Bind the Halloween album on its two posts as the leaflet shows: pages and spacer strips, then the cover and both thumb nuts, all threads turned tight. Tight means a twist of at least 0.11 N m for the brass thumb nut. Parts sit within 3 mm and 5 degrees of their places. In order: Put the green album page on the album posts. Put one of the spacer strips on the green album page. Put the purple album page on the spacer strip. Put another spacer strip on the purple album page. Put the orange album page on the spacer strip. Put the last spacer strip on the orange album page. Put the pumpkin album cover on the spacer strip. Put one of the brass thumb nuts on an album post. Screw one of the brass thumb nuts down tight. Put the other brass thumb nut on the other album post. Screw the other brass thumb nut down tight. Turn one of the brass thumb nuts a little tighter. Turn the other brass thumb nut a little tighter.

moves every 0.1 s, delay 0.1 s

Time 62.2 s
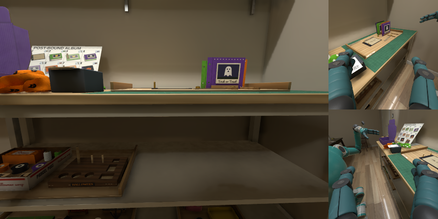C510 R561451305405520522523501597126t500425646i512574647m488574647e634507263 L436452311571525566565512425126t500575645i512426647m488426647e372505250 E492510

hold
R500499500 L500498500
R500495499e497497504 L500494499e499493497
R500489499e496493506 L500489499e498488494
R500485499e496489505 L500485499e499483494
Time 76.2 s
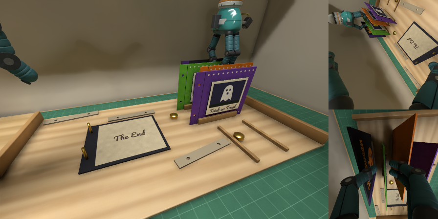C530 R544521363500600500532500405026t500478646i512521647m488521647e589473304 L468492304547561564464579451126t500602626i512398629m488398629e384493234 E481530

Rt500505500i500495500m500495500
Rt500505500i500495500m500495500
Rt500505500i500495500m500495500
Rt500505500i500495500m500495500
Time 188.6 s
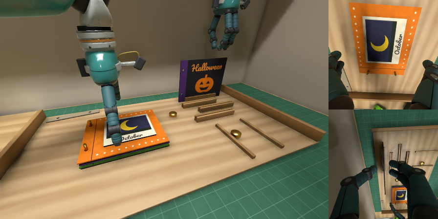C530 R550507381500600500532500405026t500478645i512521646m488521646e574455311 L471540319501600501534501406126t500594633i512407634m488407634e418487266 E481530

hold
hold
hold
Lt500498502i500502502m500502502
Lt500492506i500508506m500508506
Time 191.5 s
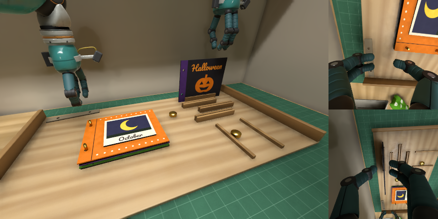C530 R550507381500600500532500405026t500478645i512521646m488521646e574455311 L439542339500600500538500408036t500528630i512475631m488475631e418481267 E481530

L482501511500499500500t500498500i500501500m500501500
L482502511i500499500
L485502510m500499500
L489501507i500499500m500499500
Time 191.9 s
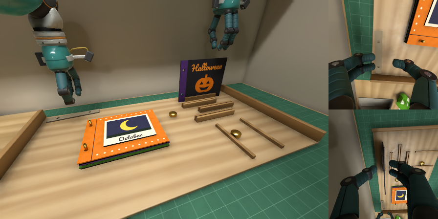C530 R550507381500600500532500405026t500478645i512521646m488521646e574455311 L431543344500600500539499408034t500527630i512475631m488476631e423479270 E481530

L494500504
hold
hold
hold
L500500500500499500500
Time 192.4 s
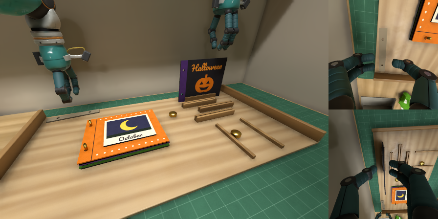C530 R550507381500600500532500405026t500478645i512521646m488521646e574455311 L430543345500600500539500408034t500526630i512475631m488475630e425479270 E481530

hold
L500500500
hold
hold
L498510499
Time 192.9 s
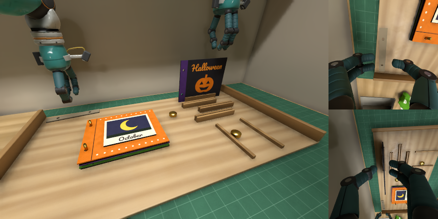C530 R550507381500600500532500405026t500478645i512521646m488521646e574455311 L430543345500600500540500408034t500526630i512475631m488475630e425479270 E481530

L496520498
L496525498500499500500
L496523498
L497518499
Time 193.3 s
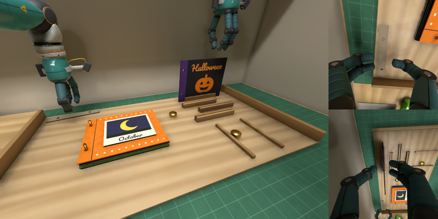C530 R550507381500600500532500405026t500478645i512521646m488521646e574455311 L428552344500600500540500409034t500526630i512475631m488475630e426483270 E481530

L498513500
L499510500
L500509500
L500508500
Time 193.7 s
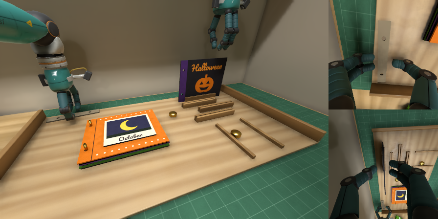C530 R550507381500600500532500405026t500478645i512521646m488521646e574455311 L427557344500600500540500409034t500526630i512475631m488475630e430485270 E481530

L500507500
L500504500
hold
hold
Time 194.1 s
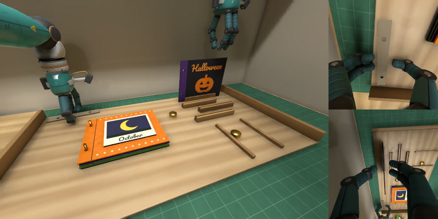C530 R550507381500600500532500405026t500478645i512521646m488521646e574456311 L427559344500600500540500409033t500526630i512475630m488476630e431485271 E481530

Lm500499501
R500500500 Lt500496500i500504501m500503501
Lt500495500m500504501
Li500505501m500505501
Lt500497500i500505500m500505500
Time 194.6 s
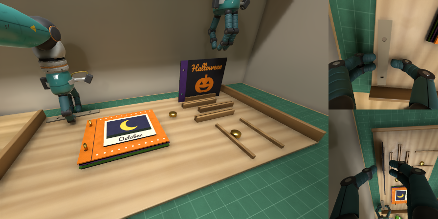C530 R550507381500600500532500405026t500478645i512521646m488521646e574456311 L427559344500600500540500409026t500522630i512479630m488479630e431485271 E481530

Lt500498500i500505500m500505500
L501503499500499500500t500498500i500505500m500505500
Lt500497500i500505500m500505500
L500502499t500497500i500504500m500504500
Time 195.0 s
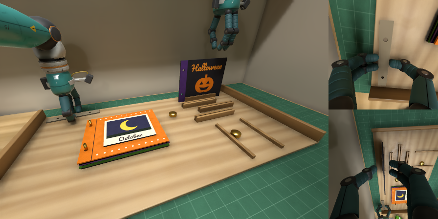C530 R550507381500600500532500405026t500478645i512521646m488521646e574455311 L427559344500600500541500409018t500520629i512484630m488484630e431485271 E481530

Lt500501500i500502500m500501500
Lt500499500i500501500
Lt500498499i500502499m500502499
L500500500
L500498500t500496499i500503499m500503499
L500494500
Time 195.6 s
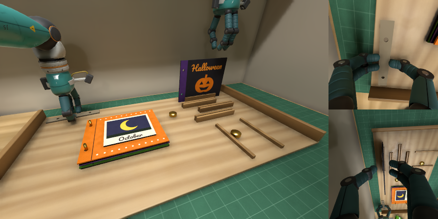C530 R550507381500600500532500405026t500478645i512521646m488521646e574456311 L427559344500600500541500409017t500520629i512485630m488485630e430485270 E481530

L499492500
L499489499
L501487498i500503499
L504485493500495500500
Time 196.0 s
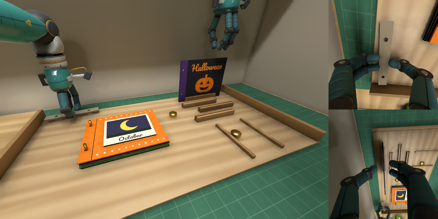C530 R550507381500600500532500405026t500478645i512521646m488521646e574455311 L427554344500600500541500409016t500519629i512486630m488486630e425484269 E481530

L507483484499489500500e468504486
L510486474499480500500
L513491468500472500500
L512494470500467500500
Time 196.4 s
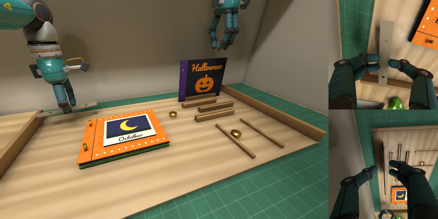C530 R549507380500600500532500405026t500478645i512521646m488521646e574455310 L431548335499600500561500421016t500519630i512486630m488486630e410487262 E481530

L510493475499463499500
L509493480499461499500
L509493482499459500500
L513495481499458500500e495511492
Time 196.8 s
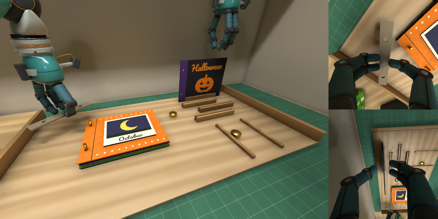C530 R550507381500600500532500405026t500478645i512521646m488521646e574455311 L435545325500600500594500466016t500519630i512486630m488486630e403489257 E481530

L519499481500459500500
L522503483500463500500
L521503486499470500500
L515502491499481500500
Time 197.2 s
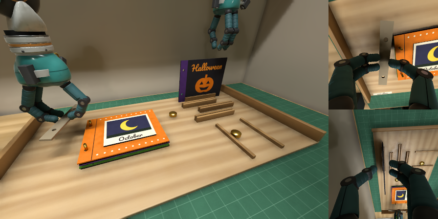C530 R550507381500600500532500405026t500478645i512521646m488521646e574455311 L443545317500600501597500522016t500519630i512486630m488486630e403495254 E481530

L506501496500492500500
hold
hold
hold
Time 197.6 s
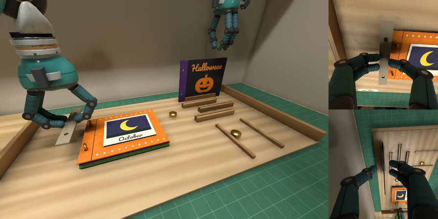C530 R549507381500600500532500405026t500478645i512521646m488521646e574455311 L446545315500600500594500534016t500519630i512486630m488486630e403495254 E481530

hold
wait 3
L512503498
L522505497501500500500
L521507497
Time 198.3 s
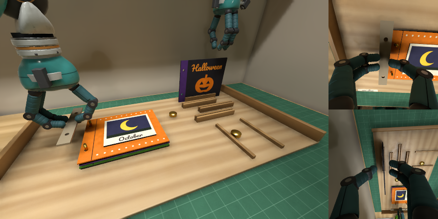C530 R549507381500600500532500405026t500478645i512521646m488521646e574455311 L450546315500600500594500534016t500519630i512486630m488486630e405496255 E481530

L513508498
L506505499
hold
L500500500
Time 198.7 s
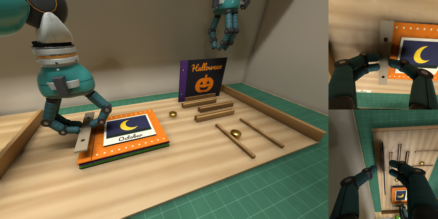C530 R549507381500600500532500405026t500478645i512521646m488521646e574455311 L454548314500600501594500534016t500519630i512486630m488486630e407498256 E481530

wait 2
L500502500
L500503500
L500504500
L500504500t500496497m500502500
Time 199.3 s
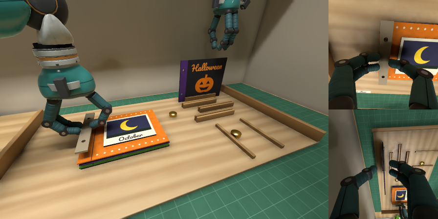C530 R550507381500600500532500405026t500478645i512521646m488521646e574455311 L454549314500600501594500534016t500519630i512486630m488486630e407498256 E481530

L500504499
L500504499
L500503500
hold
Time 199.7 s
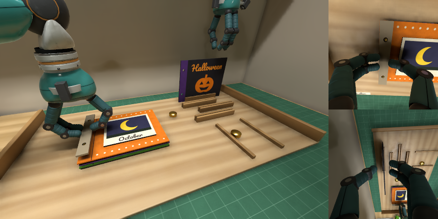C530 R550507381500600500532500405026t500478645i512521646m488521646e574455311 L454551314500600501594499534016t500519629i512485631m488485631e407499255 E481530

hold
hold
hold
R500510499
R499520499
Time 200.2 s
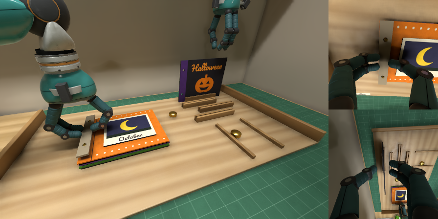C530 R549509380500600500532500405026t500478645i512521646m488521646e575456311 L454551314500600501594499534016t500519629i512485631m488485631e407499255 E481530

R500523499
R499520499
R500518499500501500500
R500517500
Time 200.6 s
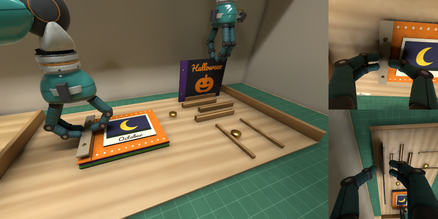C530 R549518380500600500531500405026t500478645i512521646m488521646e576461311 L454551314500600501594499534016t500519629i512485631m488485631e407499255 E481530

R500511500
hold
Lt500497499i500504498m500503499
hold
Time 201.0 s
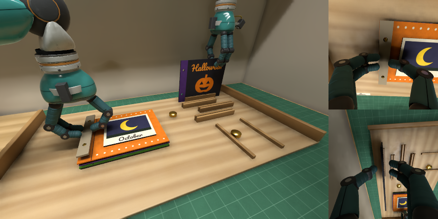C530 R549521380500600500531500405026t500478645i512521646m488521646e576462311 L454551314500600501594499534016t500519629i512486631m488485631e407499255 E481530

hold
L500502500
L500504500
L500506500
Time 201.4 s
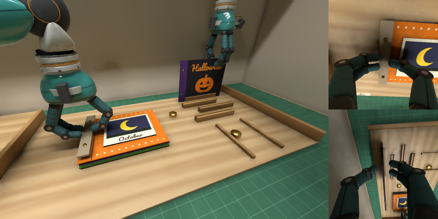C530 R549521380500600500531500405026t500478645i512521646m488521646e576462311 L454552314500600501594500534016t500519629i512486631m488486631e408499255 E481530

L500505500
L501503500
hold
L500500500
